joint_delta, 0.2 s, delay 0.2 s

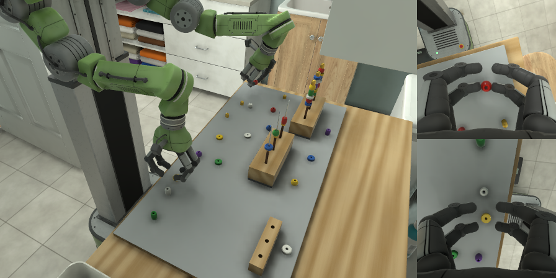R joints -2 -55 81 71 130 118 -45, 361 -232 47, 2 -19 -98, -99 -12 0, 27, tips 18 -22 130, 18 22 131, -18 22 130, -18 -21 130. L joints 14 -28 79 45 109 147 -3, 365 318 56, -34 11 -94, 29 96 0, 13, tips 18 15 131, 18 -14 131, -18 -16 132, -18 16 132. Torso joints 792. Base. Camera 713 -689 649, -36 68 -64, 88 47 0

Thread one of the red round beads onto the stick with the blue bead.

R500500500500500500500501t500500500i500500500m500500500r500500500 L351520622390419592421501t500500500i500500500m500502498r500498499 B500500500
